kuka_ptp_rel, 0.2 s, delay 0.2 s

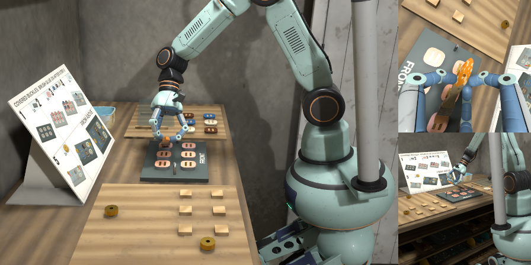R joints 11 14 112 47 55 -40, 434 63 86, 8 56 -82, 100 -6 6, 17, tips 0 -23 132, 13 8 130, -6 8 129. Torso joints 150. Base. Camera 361 1170 539, -3 -93 -36, -100 2 3

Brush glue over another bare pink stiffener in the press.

PTP_REL {A1 0.14, A2 -3.60, A3 6.14, A4 1.31, A5 -1.74, A6 -2.44}
GRIP(1.9)
SET_base({forward 0.4, left 0.0, turn_left 0.00})
